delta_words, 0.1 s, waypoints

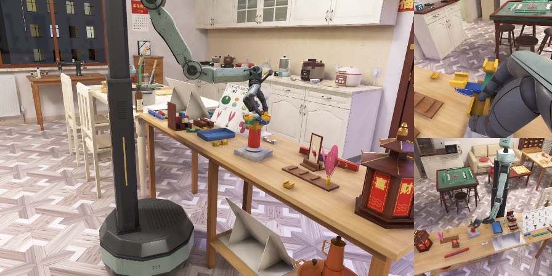R 283 343 1503, 43 77 -48, -76 2 -65, 15, tips 20 31 149, 21 76 150, 8 52 79, -13 49 70. Base. Camera 556, 1 31 95, 100 -2 0

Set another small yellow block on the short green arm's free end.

R up 1 tipaway 0 close 14t501511498i501491498m500500500r500500501 B501500500
